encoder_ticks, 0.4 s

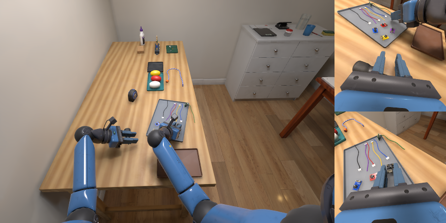R joints -23 15 92 -51 -79 -119, 631 -164 43, 64 -55 -53, -65 -76 0, 21. L joints 4 21 83 58 -92 105, 595 63 46, 15 -84 -52, -98 -18 0, 30. Torso joints 580. Camera 109 -15 707, 69 -13 -72, -18 -98 0
1784,2219,3097,1467,1153,697,21,2095,2289,2994,2712,999,3245,30,580

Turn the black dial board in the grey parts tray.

1739,2418,2771,1374,885,1027,0,2095,2288,2995,2712,999,3246,30,580
